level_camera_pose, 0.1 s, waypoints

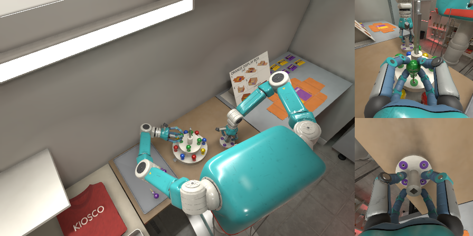R 297 1087 688, 0 100 0, 60 0 80, 44, tips 0 -28 123, 29 0 123, 0 28 123, -28 0 123. L -12 1006 652, 98 22 -4, 13 -69 -71, 24, tips 0 18 123, 19 0 123, 0 -20 122, -18 0 123. Base. Camera 1163, -3 79 62, 100 3 0
R574772422500600500560500580044t500500500i500500500m500500500r500500500 L497751413598522496513431429024t500500500i500500500m500500500r500500500 B500500500

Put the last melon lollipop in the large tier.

R574772422500600501560499580043t500500501i500500501m500500501 L497754413597522496513431429010t500487494i480500490m500519491r519500490
